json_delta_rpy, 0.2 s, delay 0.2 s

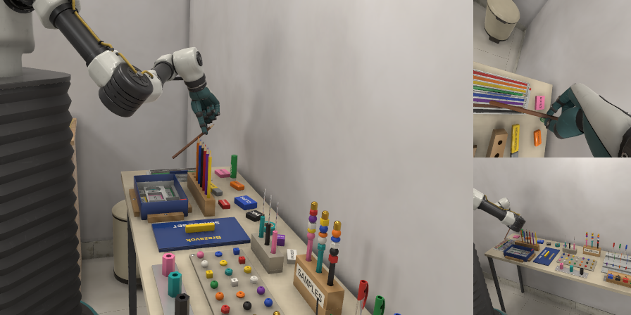R 375 -436 162, -18 -34 -92, 94 22 -27, 0, tips 15 38 124, 17 56 125, 7 44 64, -10 42 56, -22 42 51. Base. Camera -801 -1120 494, 86 42 -29, 45 -89 5

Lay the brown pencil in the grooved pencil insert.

{"arm": {"position": {"x": -7.0, "y": 4.6, "z": -35.2}, "rotation": {"roll": 12.3, "pitch": 0.8, "yaw": 6.5}}}
